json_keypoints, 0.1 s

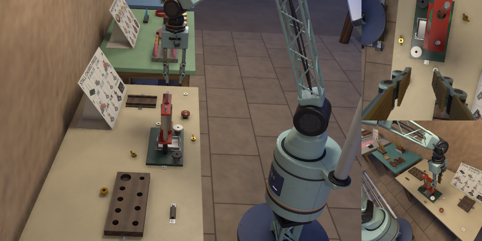R 539 -398 308, 0 2 -100, 96 -27 0, 48. Base. Camera 932 1166 1185, -22 -79 -57, -97 24 4
{"arm": {"points": [538.3, -400.4, 428.4, 506.1, -389.4, 308.5, 571.3, -407.4, 308.4]}, "base": [0.0, 0.0, 0.000]}

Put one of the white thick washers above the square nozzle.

{"arm": {"points": [517.3, -442.1, 397.5, 484.6, -433.6, 277.5, 549.8, -451.6, 277.5]}, "base": [0.1, 0.1, 0.000]}
